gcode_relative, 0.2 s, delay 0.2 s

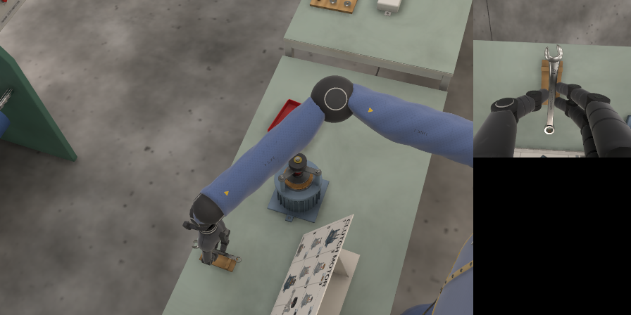R 818 245 71, -1 0 -100, 17 -99 0, 8, tips 0 -16 176, 15 15 178, -15 14 178. Base. Camera 239 701 1700, 37 -40 -84, -83 -54 -11

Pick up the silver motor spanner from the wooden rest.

G91 G1 X-14.1 Y-26.7 Z29.3 A0.0 B-0.1 C-0.4 S0.0
